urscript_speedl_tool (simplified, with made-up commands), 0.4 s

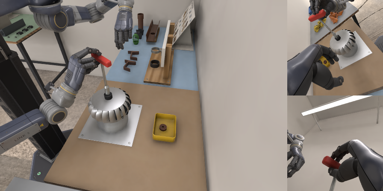R -166 321 535, 71 1 71, 0 -100 1, 17, tips 15 30 124, 24 62 126, 6 62 125, -10 42 57, -22 41 51. L -103 377 754, 0 100 0, 12 0 99, 42, tips 15 -19 124, 24 -75 125, 6 -75 125, -10 -40 66, -21 -39 60. Base. Camera 665, 0 69 72, 100 0 0

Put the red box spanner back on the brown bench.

right: speedl(in_tool([0.000, 0.050, -0.003, 0.00, 0.00, 0.00]), a=5)
right: rq_move(251)
right: set_thumb([0.002, 0.007, -0.005])
right: set_index([-0.002, -0.003, -0.003])
right: set_middle([-0.001, -0.003, 0.000])
right: set_ring([-0.002, 0.003, -0.003])
right: set_little([0.000, 0.000, 0.000])
left: speedl(in_tool([0.000, 0.000, 0.000, 0.00, 0.00, 0.00]), a=5)
left: rq_move(144)
left: set_thumb([0.000, 0.000, 0.000])
left: set_index([0.000, 0.000, 0.000])
left: set_middle([0.000, 0.000, 0.000])
left: set_ring([0.000, 0.000, 0.000])
left: set_little([0.000, 0.000, 0.000])
set_base([0.000, 0.000, 0.000])
